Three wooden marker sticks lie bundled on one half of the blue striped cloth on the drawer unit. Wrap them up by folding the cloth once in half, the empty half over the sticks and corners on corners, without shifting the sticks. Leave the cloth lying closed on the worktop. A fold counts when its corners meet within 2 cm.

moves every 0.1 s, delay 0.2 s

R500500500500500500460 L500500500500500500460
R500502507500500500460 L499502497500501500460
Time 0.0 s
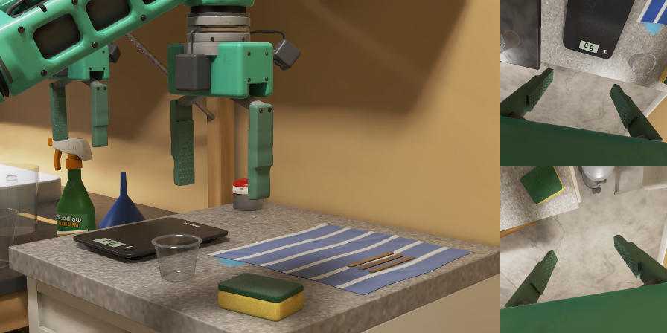C508 R494535439500600500571500429104e416508399 L435535538500600500571500429104e354494494

R500505517500501500460 L498505492500503500460
R499510530501501499500 L497510486500506500500
R499513540501501499460e507511515 L496514482500508500460
R498516547501502499460e508507517 L495516479500509500460e494507494
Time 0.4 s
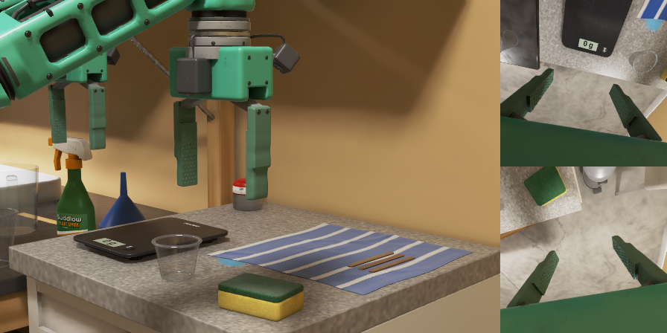C508 R494537445500600500570500428090e418510402 L434537535500600500568500426096e352496493

R499517550501502499460e505501511 L494518478500510500460e488511488
R499518551502502498460 L494518477500511500460
R498518550502502498466 L494520477500510500461
R499518550502502498500 L495519477500510500500
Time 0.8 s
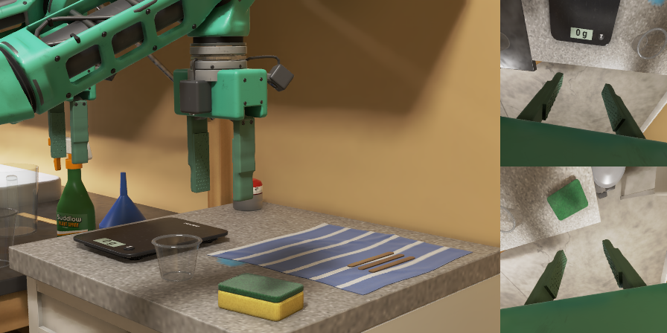C508 R494543462501600501568500427064e420511407 L432543527500600500558500419065e349499489

R499519550502502498500 L495519477500510500500
R499520550 L495520477499511500500
R499520550502502499500 L495520478499511500500
R499520550502503498500 L495521478500511500500
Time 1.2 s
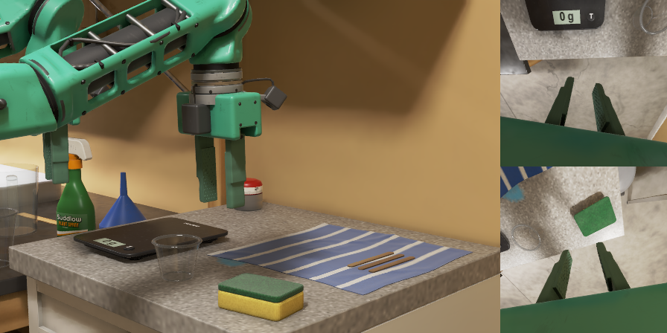C508 R493552485503600502566499425035e425514420 L430552517500600500544500410030e343505483

R499521549 L494521478500511500500
R499520546502502498500 L494521479500510501500
R500517541 L496518482500509500500
R500515534502501498500 L497516484500507500500
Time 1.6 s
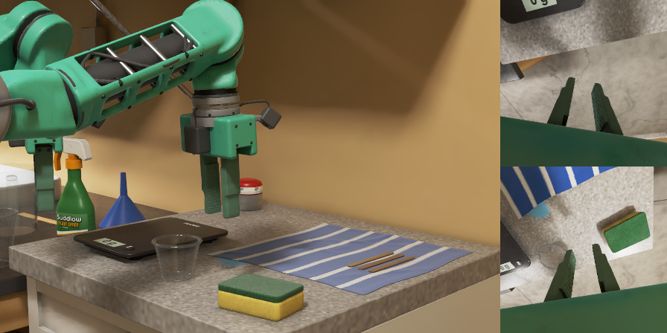C508 R492559502505600503564499423030e428513428 L428559509500600500532500405030e339509481

R499513527502501499500 L497513487499506500500
R499509518501501499500 L498509492499504500500
L499504497500502500500
R501501502
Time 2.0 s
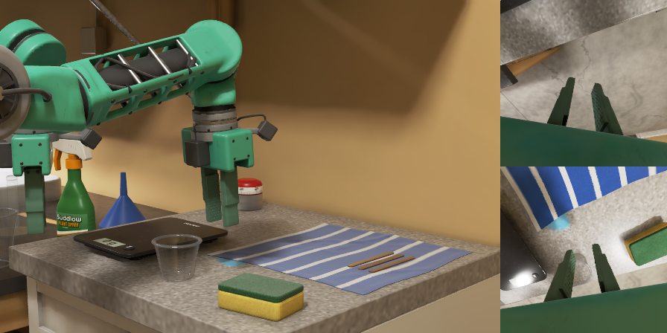C508 R492565516506600505563500422030e430509438 L427565503500600500522500402030e336512478

hold
hold
Re500499500 Le501505500
B503496504
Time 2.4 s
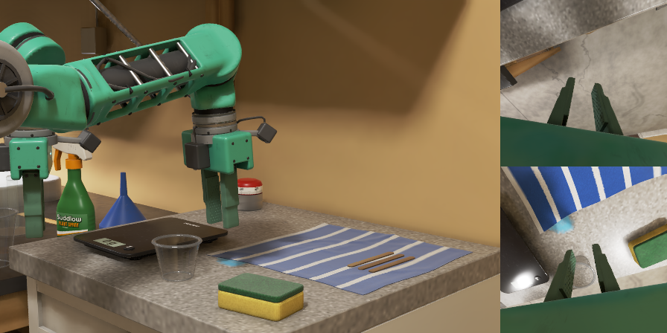C508 R492566516507600505562500422030e430509438 L427566503500600500521500402030e336512478

B507489510
B513481516
B518474522
B522468528
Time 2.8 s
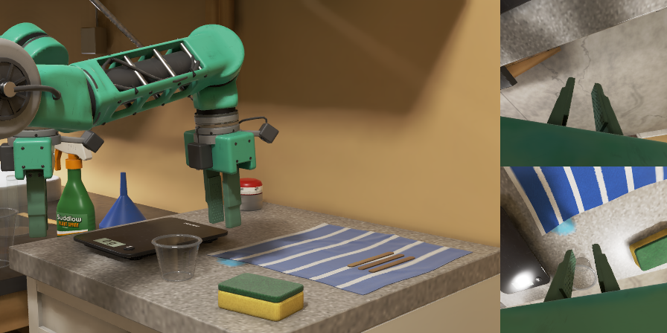C508 R493566518507600505564500423030e433508438 L429566503500600500523500403030e338514477

B527462533
B531457538
B534453542
B536450545
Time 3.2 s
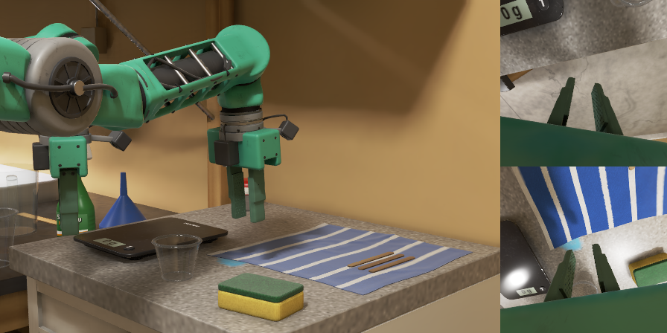C508 R503566528506600506571500429030e448508442 L439566507500600500532500405030e350514473

B539447548
B541445549
B541444549
B541444550
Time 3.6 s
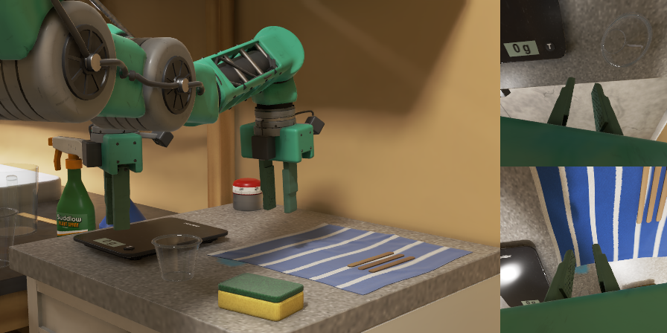C508 R515566545506600506580499440030e472508452 L456566515500600500545500411030e371514469

B540445549
B539447548
B538449546
B534453542
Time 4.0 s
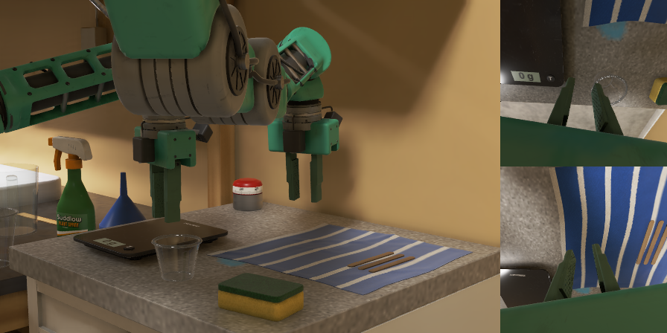C508 R527566567504600507589500454030e503508470 L473566528500600500559500420030e400514469

B531457538
B527462534
B523468528
B518474524
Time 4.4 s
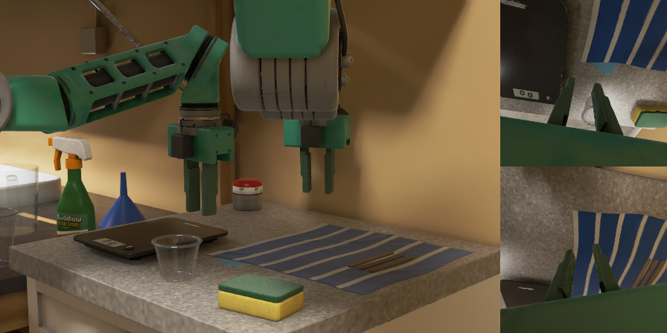C508 R533565582504600508593499464030e517508482 L483565537500600500568500426030e415514470

B513480518
B509487511
hold
hold
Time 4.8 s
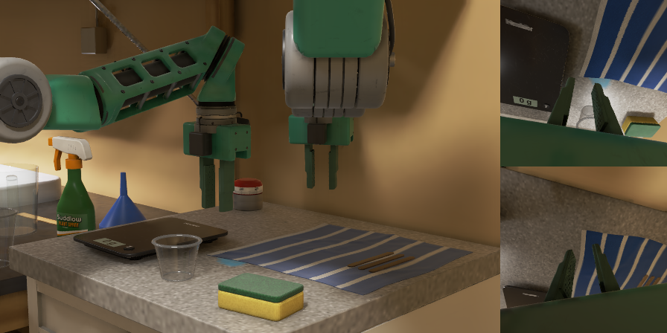C508 R535565591503600508595500470030e527508491 L488565544500600500572500431030e426514472

hold
hold
hold
hold
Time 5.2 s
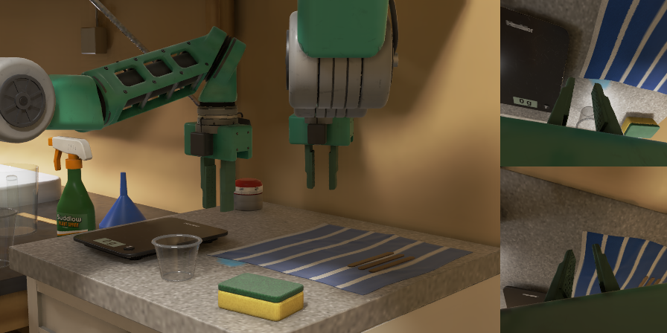C508 R534566592503600508595500470030e528508493 L488566544500600500572500431030e427514473

hold
R500504500 L500504500
R499513501 L499513499
R499523501 L498522499
R498529501 L497529499
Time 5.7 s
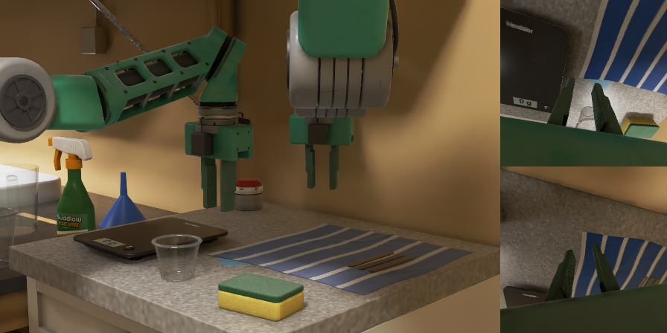C508 R535566592503600508595500470030e528509492 L488566544500600500572500431030e427514473

R499530502 L498530499
R499526502 L499527499
R500521501 L500521500
R500516500 L500515501
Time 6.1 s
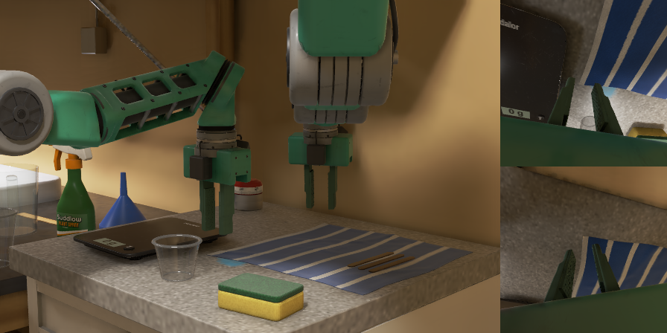C508 R534577592503600508595500470030e528511493 L488576544500600500572500431030e426518472

R500510500 L500510500
R500506501 L500506500
R500504501 L500504500
R500505500 L499504500
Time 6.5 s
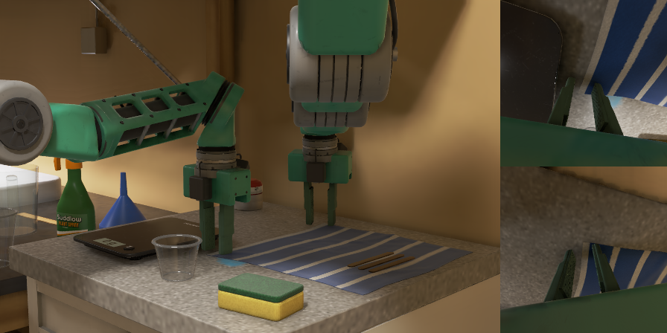C508 R534583593503600508595500470030e528512494 L488583544500600500572500431030e426520472

L499504499
R501505498 L499505498
R502506497500499500491 L500505497500499501491
R504506497 L502505496
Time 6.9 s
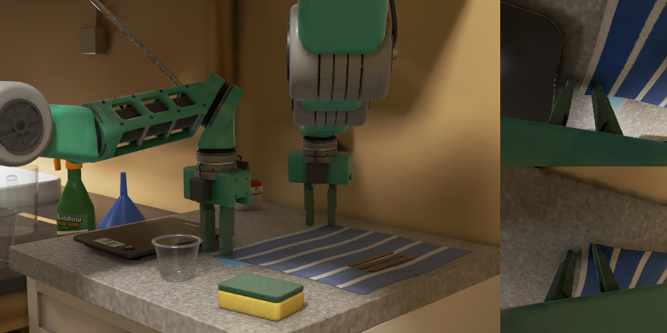C508 R534584593503600508595499470030e528511494 L488584544500600500572500431030e426521472

R506506496500500501483 L503506495499500500483
R507507495 L504506493
R507507495500500500471 L503506493500500501473
R505506496 L502505494
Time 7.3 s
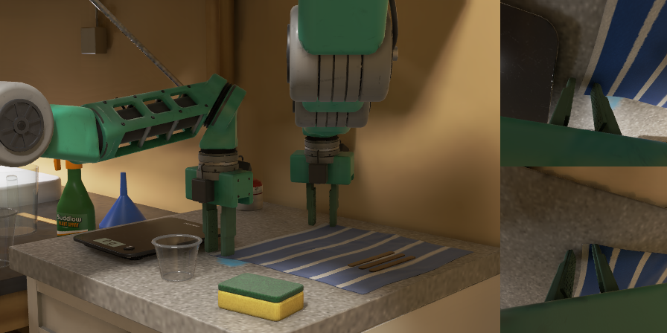C508 R536584593503600509596500470026e528512494 L489584543501600500573499431024e426521472

R503505497 L501504496
hold
hold
hold
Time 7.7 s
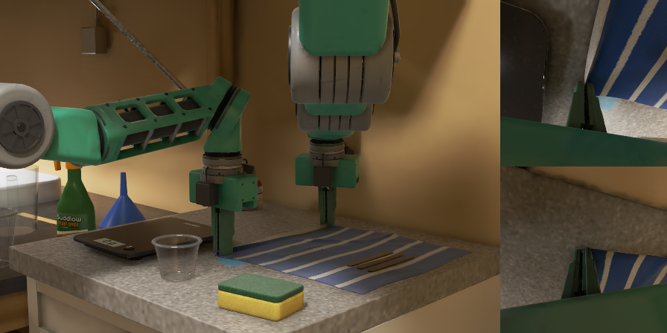C508 R537585592503600509596500471002e529513493 L490585542500600500573500431002e427521471

R501496498500501501500 L500496498
R502489497500502502500 L501488497500500499500
R505476495501504502500 L504476495
R509467492502506503500 L508468493501500499500
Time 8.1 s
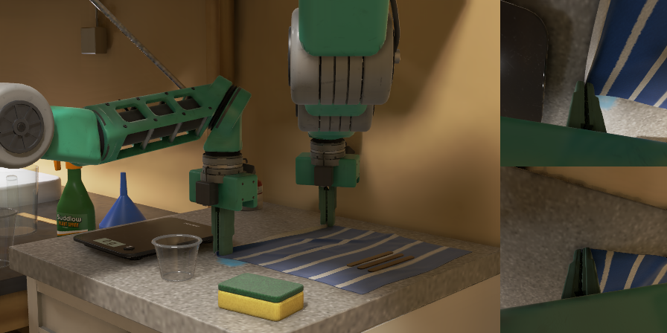C508 R538583592502600509595501469002e529513492 L490583541500600500573500431002e426521471

R516463486502507504500 L515463488501500499500
R523463480502507505500 L520463481501500499500
R527466475502507505500 L525466477501501499500
R531472471502507504500 L528472474501501499500
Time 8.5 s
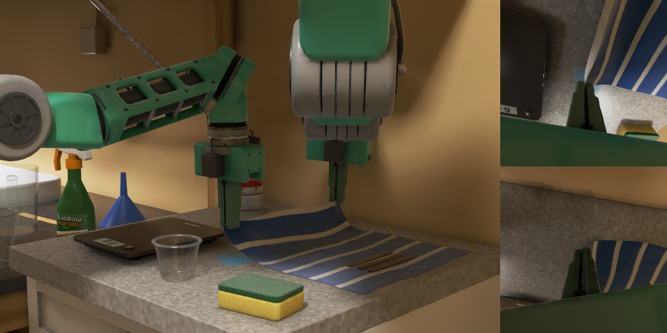C508 R542571588498599512592506462002e531515488 L494571537502600502573500432002e427519470

R534479468501508504500 L531479471501500498500
R536485467501507504500 L533485470501500498500
R537492466502507504500 L533492470501500499500
R537497465502507504500 L533497469501500499500
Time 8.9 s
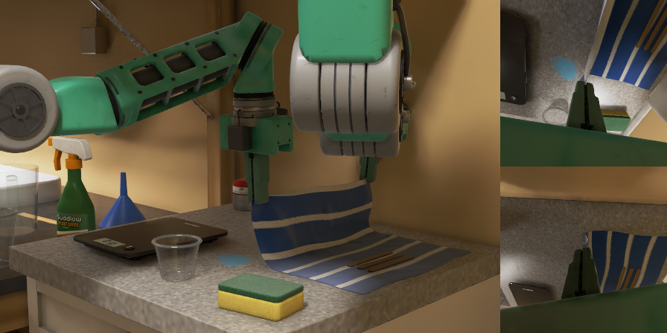C508 R555560576494599515588513453002e536519478 L506560527504600504572500431002e429516468

R538504465502507504500 L533504468501500498500
R537510466502507504500 L533510469502500498500
R535518468502507505500 L532518471502500498500
R532524470502507505500 L530524472502500498500
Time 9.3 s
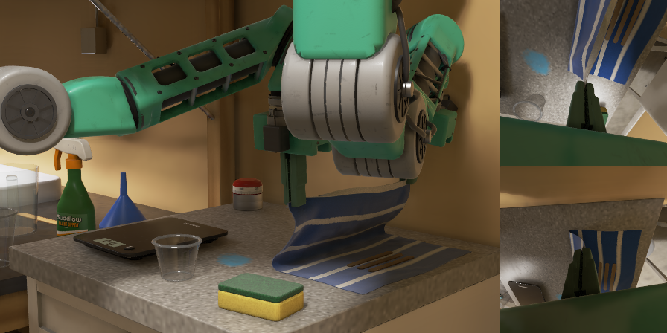C508 R571561561489597520581520445002e541525465 L521561513506600506572500431002e436517466

R527530475502508504500 L524530477501500498500
R520533481502508504500 L519533482501501497500
R514532487502507503500 L512533489
R508528493502505503500e498507490 L507528493501500498500
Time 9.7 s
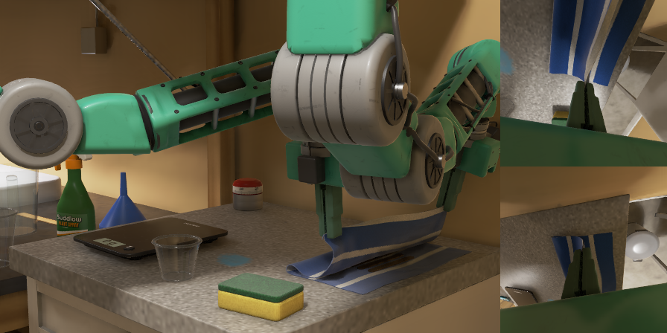C508 R582570551486596523574526438002e542530459 L531570504507599508572500431002e439520464

R504521497502504502500e498503493 L503522498
R502515499 L501516500501500499500
R500507500 L500508500
L500503500
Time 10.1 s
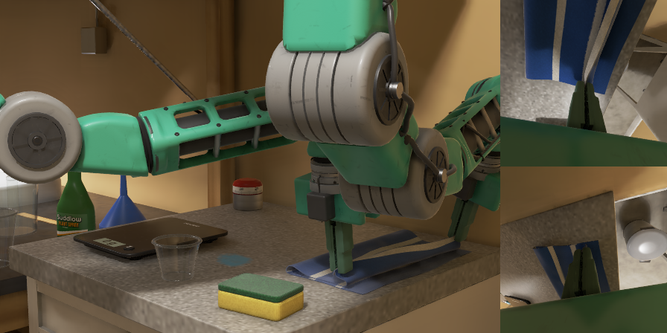C508 R585580548484595527569530434002e542533455 L534580502509599509572499431002e439524463

R500500500
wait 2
R500500500500501501512 L499500500500500500512
hold
R500500500500500500500 L500500500
